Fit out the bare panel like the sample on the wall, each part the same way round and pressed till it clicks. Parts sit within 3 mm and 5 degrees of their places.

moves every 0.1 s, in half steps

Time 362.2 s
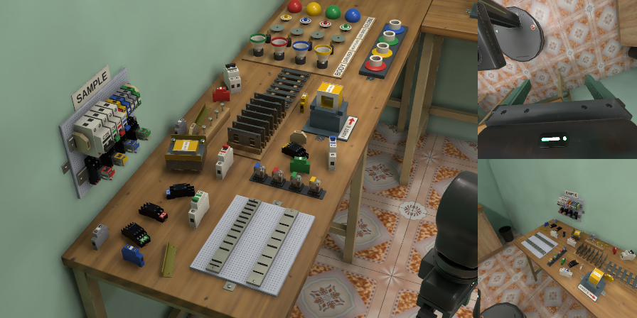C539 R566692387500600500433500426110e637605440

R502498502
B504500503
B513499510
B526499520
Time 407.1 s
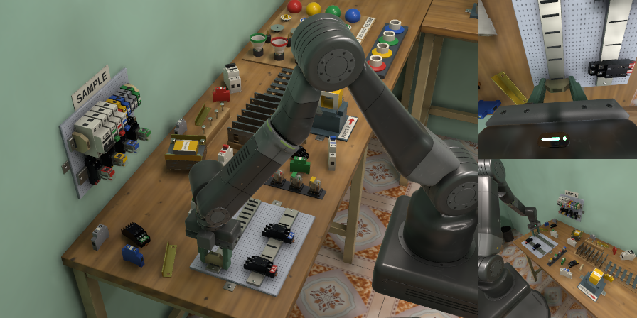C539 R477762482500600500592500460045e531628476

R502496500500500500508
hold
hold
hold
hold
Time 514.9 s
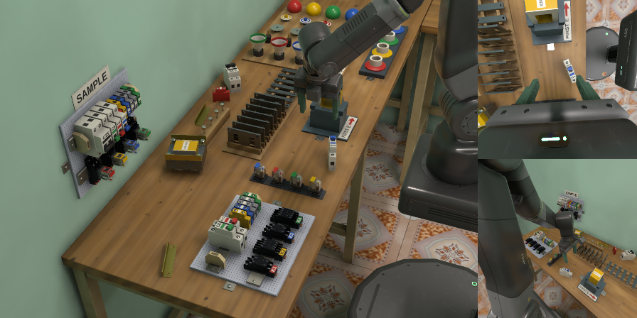C539 R540730579509598519592500461066e597606552

R430504576495484503500
R422504585493482503500
R422504585493484503500
R422504585495484503500
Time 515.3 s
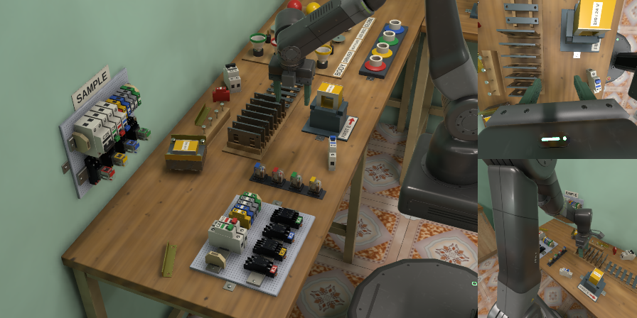C539 R524731597505599515596499472066e583611560

R422504585495484503500
R425502583493482503500
R425502583493482503500
R425504583493484503500
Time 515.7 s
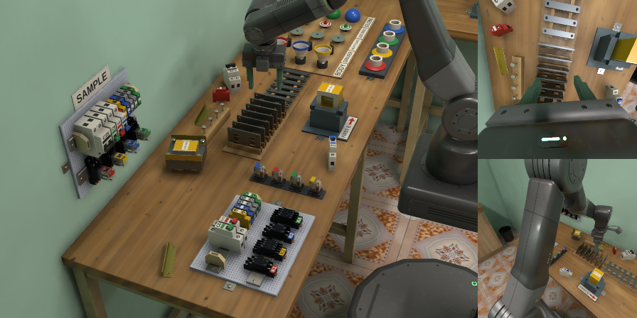C539 R508732613502599510599499484066e569620571

R425504583493484503500
R425502583493484503500
R425504583493484503500
R425514581494484501500
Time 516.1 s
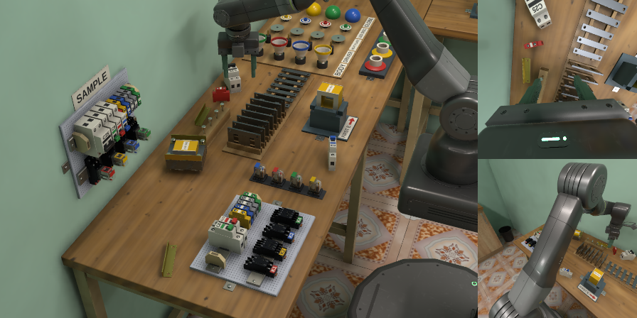C539 R488733634500600504600500498066e556634583

R430526576496484501500
R445550561496488501500
R464566540498492502500
R482558519500496502500
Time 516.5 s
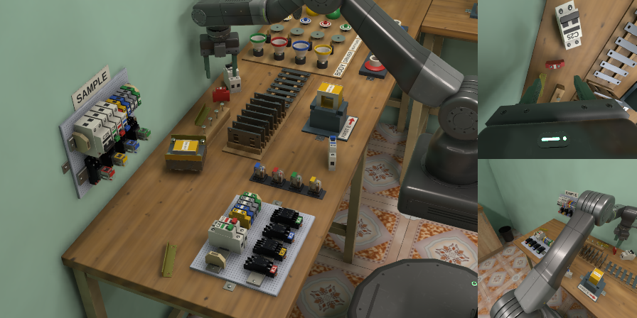C539 R475744647501600500600500508066e544653594

R493538505
R500516500
hold
hold
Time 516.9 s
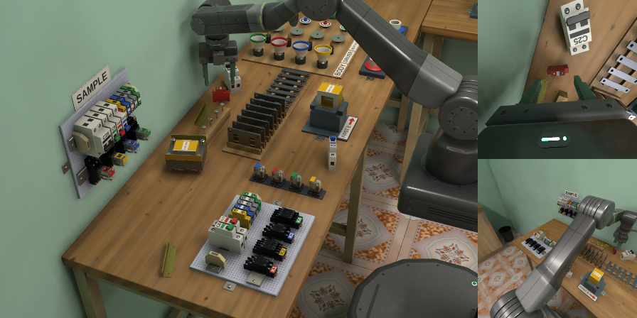C539 R474750648500600500600500508066e543656595

R500498498
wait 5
R503498496
hold
hold
hold
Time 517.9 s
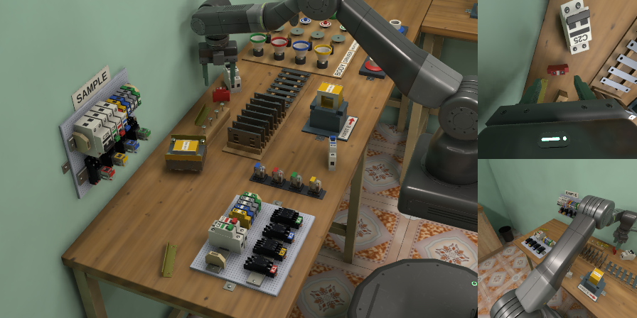C539 R474749648500600500600500508066e543656595

R504516501
R505536505
R505552505
R504556501
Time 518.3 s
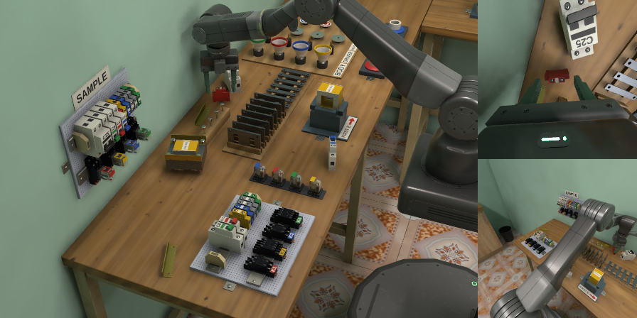C539 R475757649500600500600500508066e541659596

R502544498
R502528498
R500514498
hold
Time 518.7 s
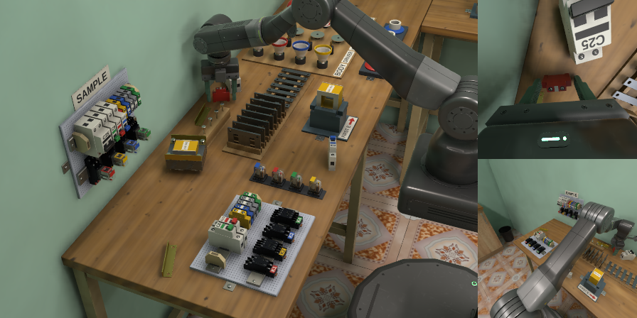C539 R475764649500600500600500508066e540663597

hold
R502498500500498500460
R502498500500498500460
R502500498500500500460
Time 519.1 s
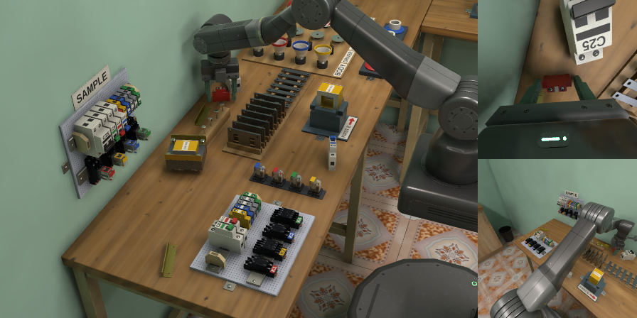C539 R475764649500600500600500509066e540663597

hold
hold
R500498500500500500490
R500498500500500500490
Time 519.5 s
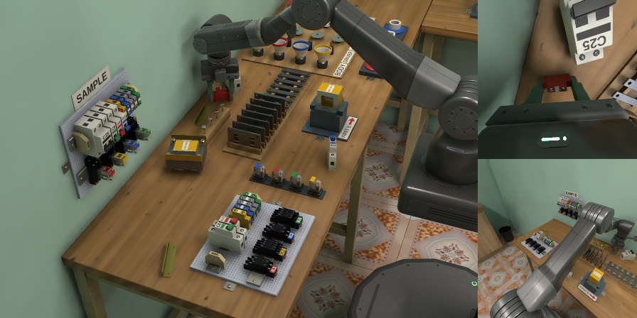C539 R475765649500600500600500509051e539663597

R502498498500500500490
hold
hold
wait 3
R502470498
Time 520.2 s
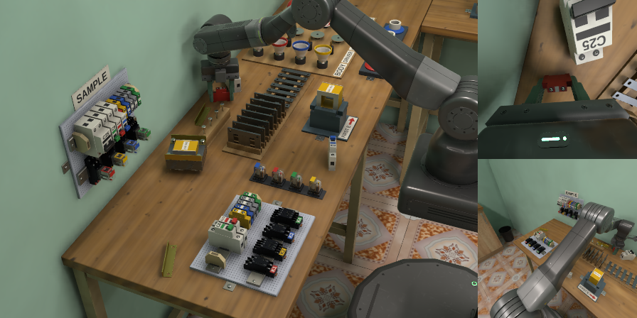C539 R475765649500600500600500509051e540663597

R502440498
R501406496
R502386490500502500500
R503386462500504500500
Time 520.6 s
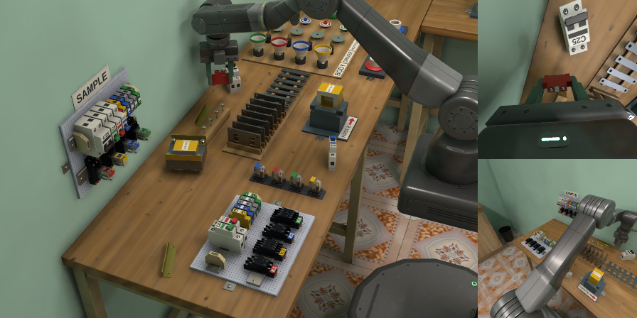C539 R475746648500600500600500508051e544654594

R508406430500506500500
R507442402500510500500
R508474383500512500500
R510492374498512498500
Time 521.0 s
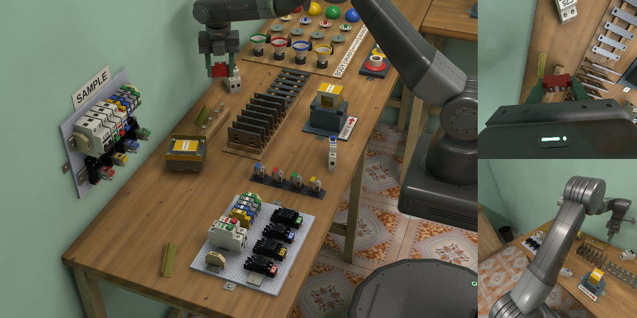C539 R477732628499600501600501501051e550639581

R513496372498512500500
R510498374500512500500
R510498374500512500500
R510498374500512500500
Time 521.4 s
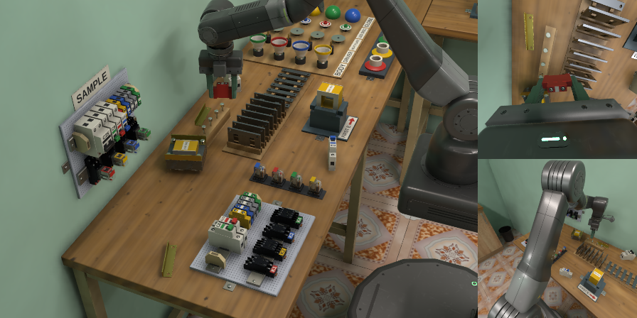C539 R479732603500600501600500493051e555630567

R512498376500512500500
R512498376498512500500
R510498376498512500500
R510500376500512500500
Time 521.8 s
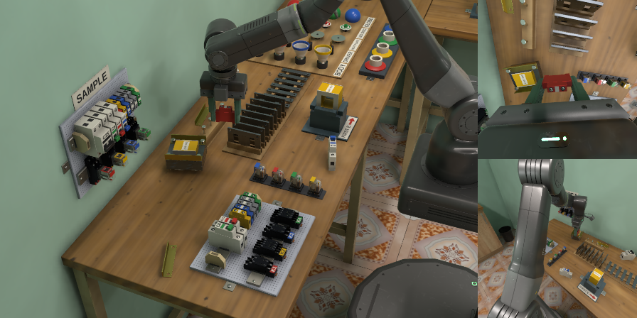C539 R482732572500600501598500482051e559625553

R510498374500512500500
R512498376498512500500
R512498376498512500500
R512498376500512500500
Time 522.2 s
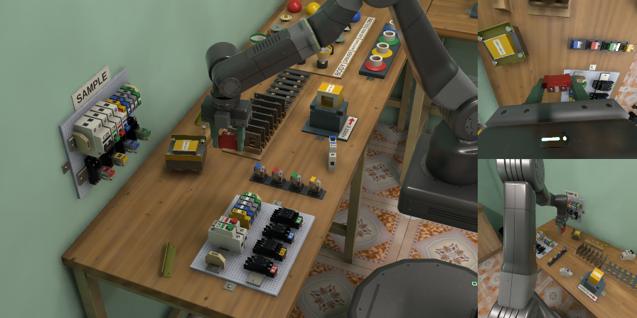C539 R484732543500600501596500473051e562623540

R512500376500512500500
R512504376498512500500
R511514382498512500500
R509542402500510502500
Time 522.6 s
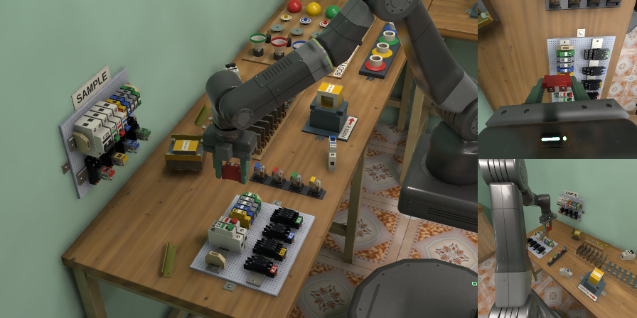C539 R487734516501600501593500464051e564625528

R508566428500506502500
R506562460498504500500
R503544486
R502520500
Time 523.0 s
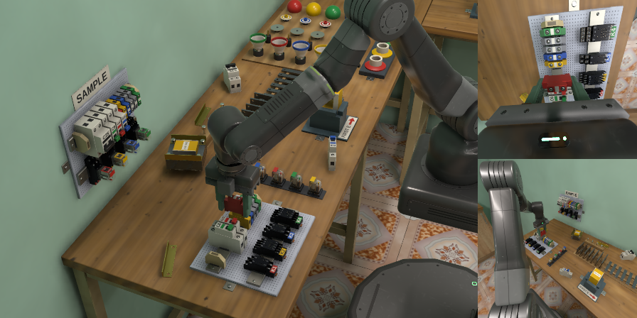C539 R488746505500600501592500460051e559631521

hold
R504498501
hold
R502498500
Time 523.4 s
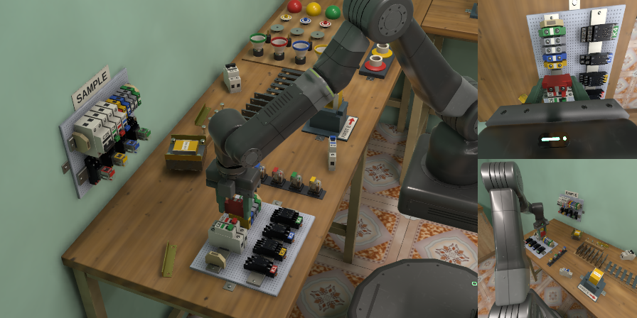C539 R488747505500600501592500460051e559631520

hold
R502498502
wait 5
R504498503
hold
hold
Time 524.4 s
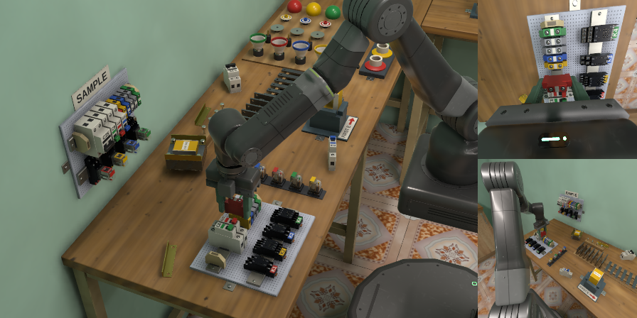C539 R488747505500600501592500460051e559631521

hold
R503514507
R504532511
R502546509
R501550504
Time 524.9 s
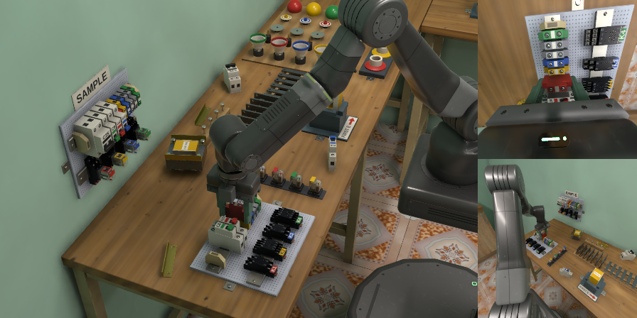C539 R488752507500600501592500461051e556634520

R502542502
R504526501
R504520501
R502520500
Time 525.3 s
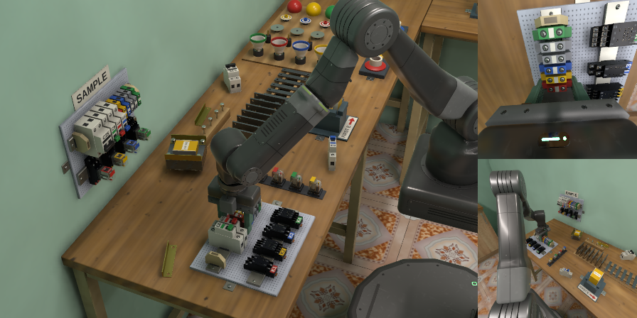C539 R488761507500600501592500461051e553637518

R502522502
R504526503
R504528503
hold
R504520503
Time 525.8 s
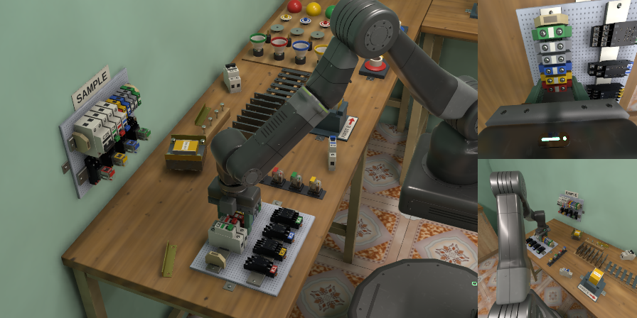C539 R488761507500600500592500461051e552638518

R504510503
R504502503
R504494503
R504492503
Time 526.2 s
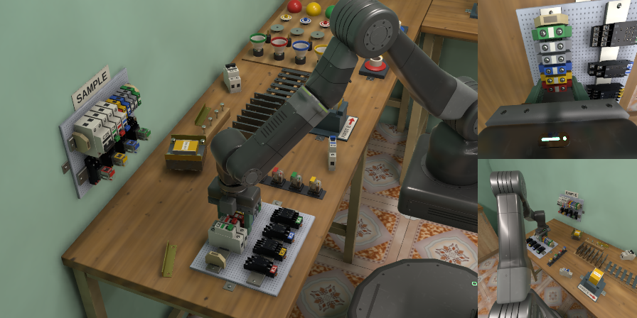C539 R488761507500600500592500460051e553638519

hold
hold
R504494503502500500510
R502496502502500500508
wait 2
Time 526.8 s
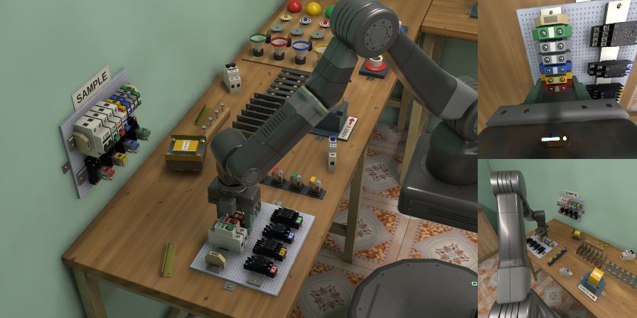C539 R488761507500600501592500461061e553637519

hold
R502498500
hold
hold
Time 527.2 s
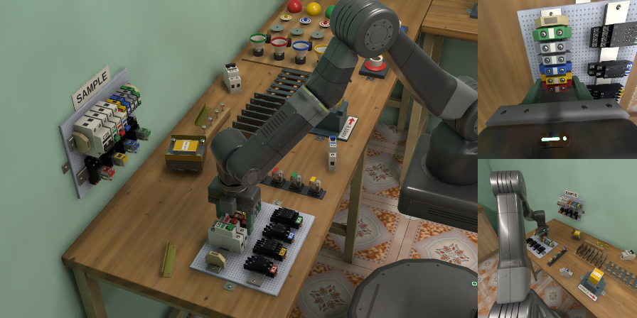C539 R488761507500600501592500460059e553637518

R502474500
R504444503
R507412507500504500500
R515394515500508500535
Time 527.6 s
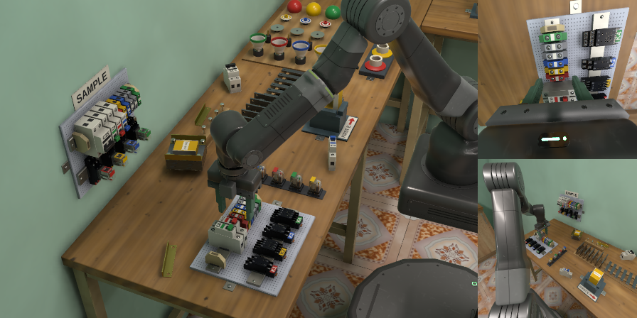C539 R488750507500600501591500459059e558632521

R538402536500520500500
R561428561500532500500
R576462578500540500500
R583486586500546500500
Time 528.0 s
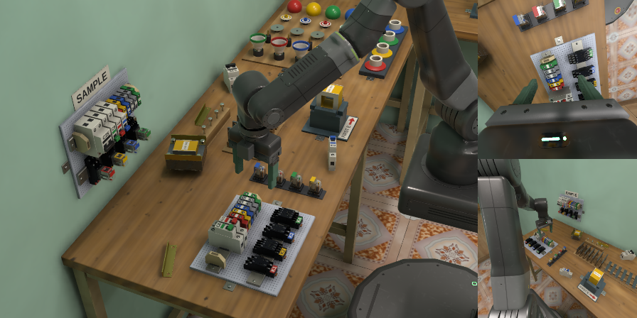C539 R502734522500600501577501437092e573619531

R587498588500548500500
R587500588500546500500
R587498586500546498500
R587498588500548498500
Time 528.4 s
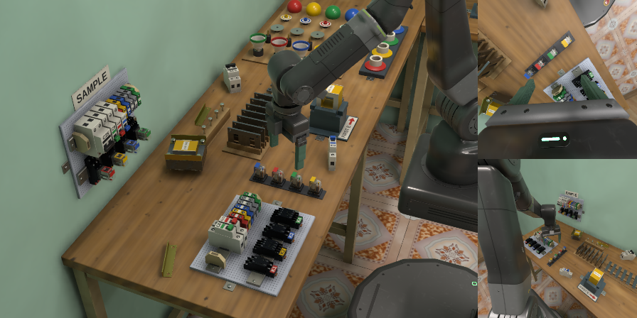C539 R521734542500600501549500413094e585611541

R587500588500548500500
R587500588500546500500
R587500588500546500500
R585502586500546500500
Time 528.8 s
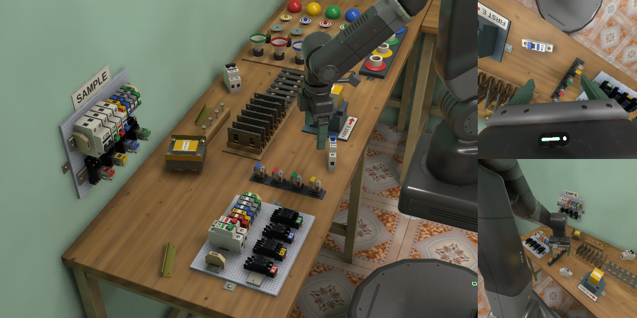C539 R540734562500600500515500401094e598606549

R576516578502542500500
R563532565502534500500
R537538540500522498500
R515534517
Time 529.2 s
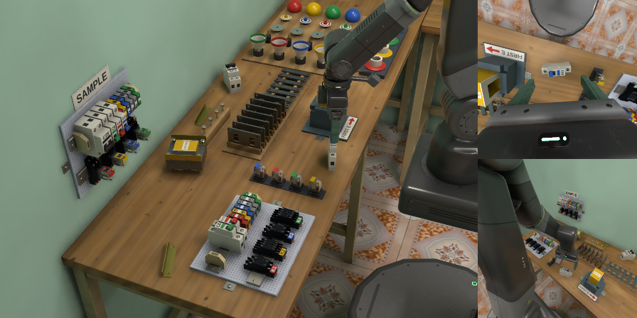C539 R551741574500600500493500400094e600605554

R503520505502502500500
hold
hold
hold
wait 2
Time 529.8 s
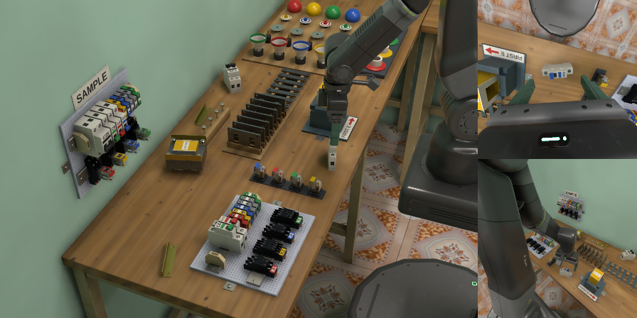C539 R551742574500600500492500400094e597606554

hold
R500502500
hold
hold
hold
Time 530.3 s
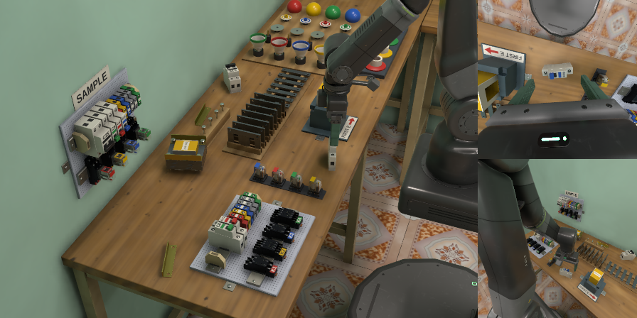C539 R551743574500600500492500400094e597606554

R498524500
R496550501
R498568502
R500574500
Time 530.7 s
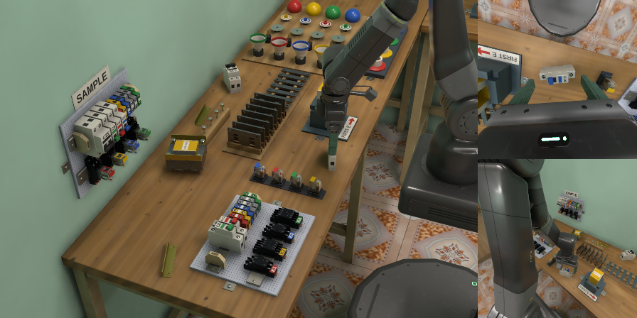C539 R550752574500600500492500400094e585610555

R500558500
R502536500500500500460
R504518501500500500460
R502506500500500500460
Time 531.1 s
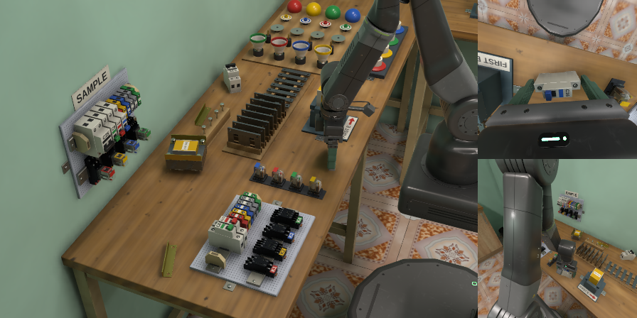C539 R550762574500600500492500400092e574615556

R500500498500500500460
R500500498500500500490
R502500500500500500490
R502500500500500500490
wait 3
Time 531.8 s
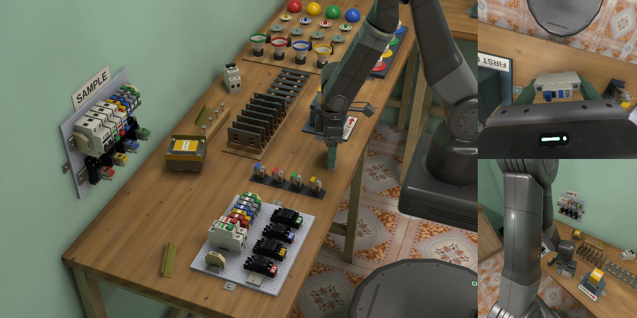C539 R550762574500600500492500400079e574616556

hold
R502476500
R502448500
R502416500
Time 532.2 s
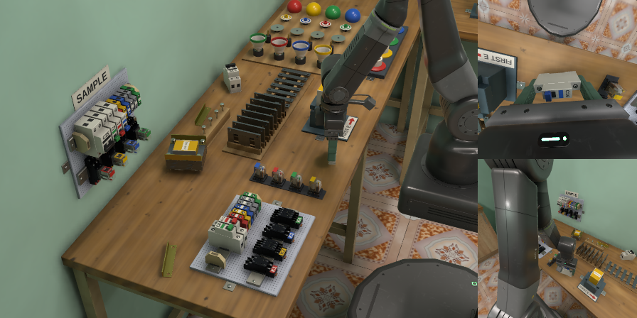C539 R550757574500600500492500400079e580612555

R499394496500502500500
R485388483500512500500
R470400468500526500500
R448434445500546500500
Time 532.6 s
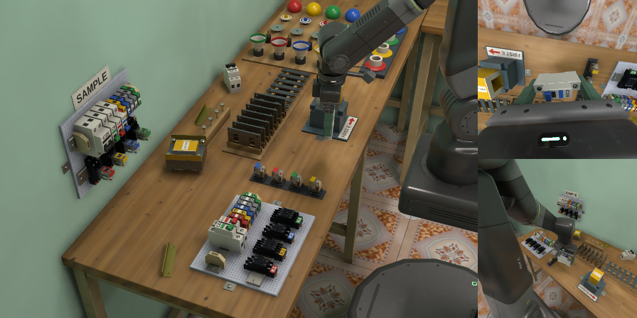C539 R547733570500600501482501402079e604604552

R429470425498560500500
R419490415498566500500
R417498413500570502500
R417502413500570502500
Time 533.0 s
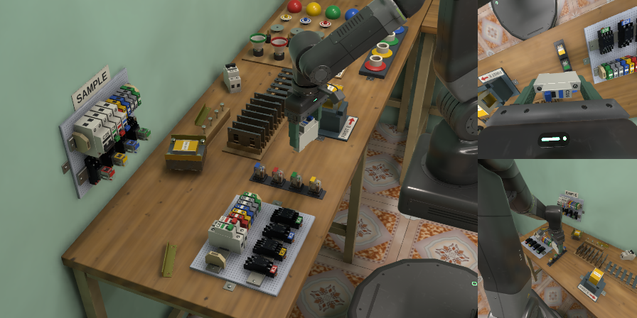C539 R528729550500600501432501427079e597606547

R417502413498570502500
R419502415498570502500
R419502415500570502500
R419500413500570502500
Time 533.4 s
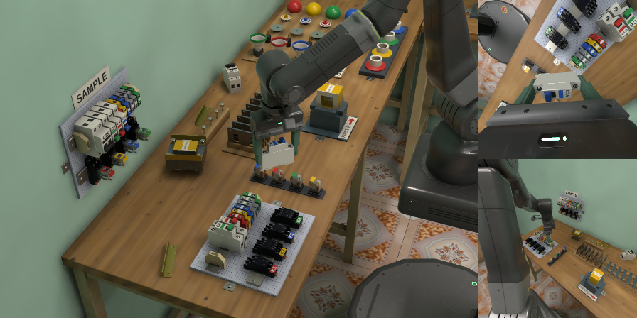C539 R512729533500600501406501466079e584612538

R419500413500568502500
R419502415498568502500
R422506418498568502500
R434518430500560500500
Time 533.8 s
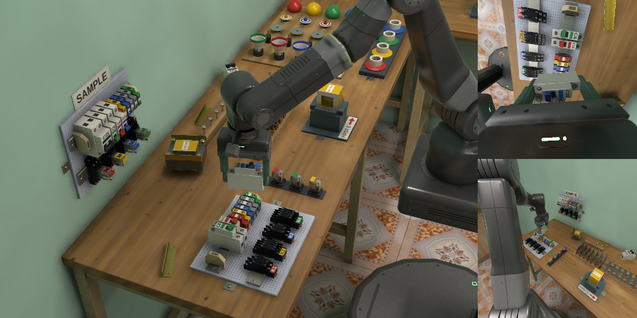C539 R493730511500600501403500523079e571620528

R448532445500546500500
R470536468500528502500
R490532488500512502500
R500516498
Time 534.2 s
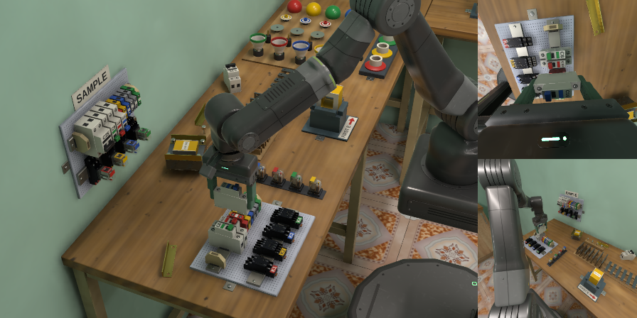C539 R487737504501600501408500540079e562628522

R502504500
hold
hold
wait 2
R504496503
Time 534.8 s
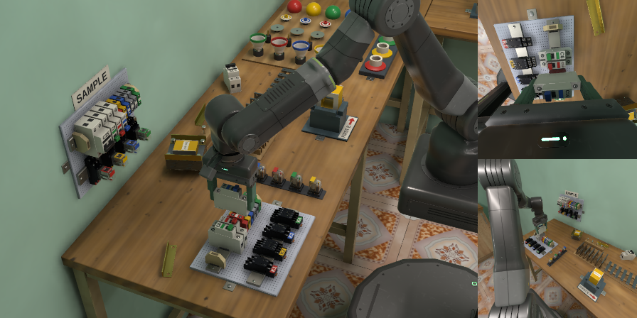C539 R487738504500600501408500540079e562628522

hold
R504496503
hold
hold
R504524501
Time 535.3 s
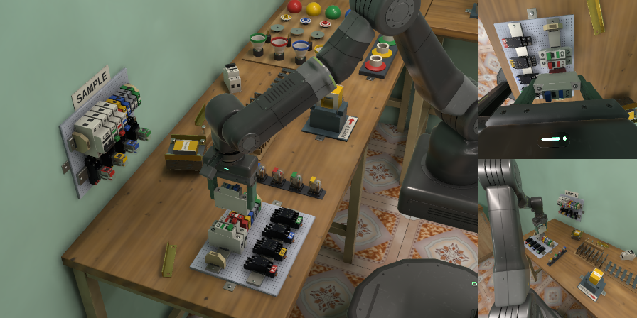C539 R487738505500600501408500540079e562628522

R504550501
R502570500
R500574500
R502560500
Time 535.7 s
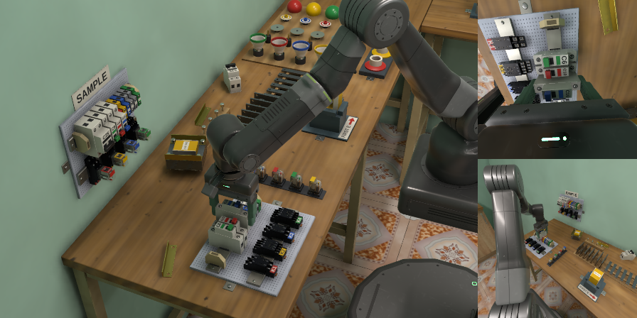C539 R487752505501600501408500540079e556634519

R504538501
R504524501
R502522502
R502520502
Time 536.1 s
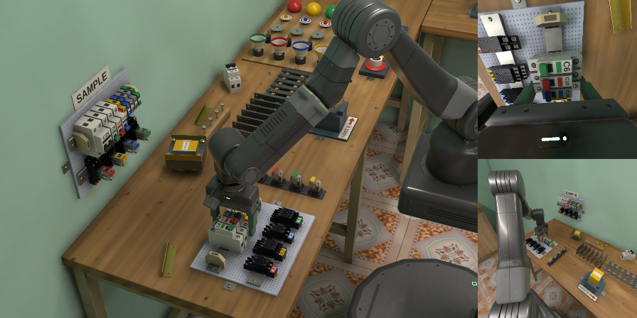C539 R487759505500600501408500540079e554637518

R502526502
R502528502
hold
R502520502
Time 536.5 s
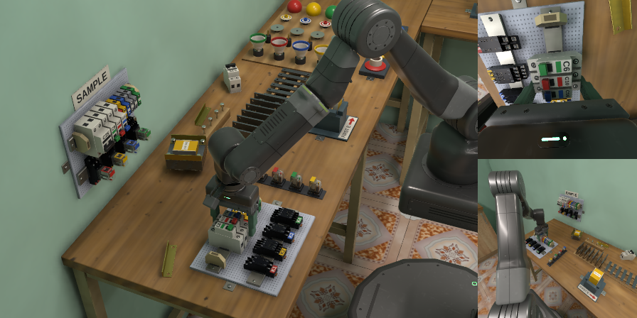C539 R487759505500600500408500540079e553638518

R502510502
R502500502
R502492502
hold
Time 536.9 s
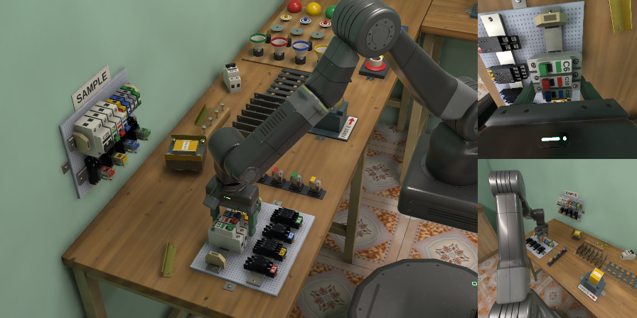C539 R487759505501600500408500540079e554637518

hold
hold
R502494500502498500510
R502496500502498500508
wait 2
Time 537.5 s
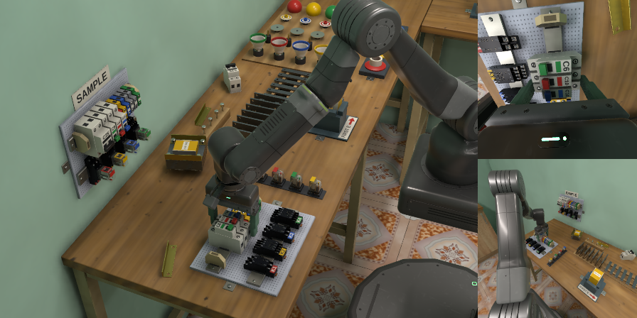C539 R487758505500600501408500540089e554637518

hold
R504500503500500500500
hold
hold
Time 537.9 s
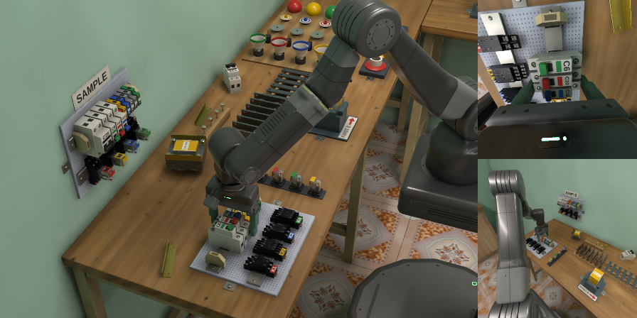C539 R487759505500600501408500540087e554637518

R502498500
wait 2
R504478503
R505454507
R511430529
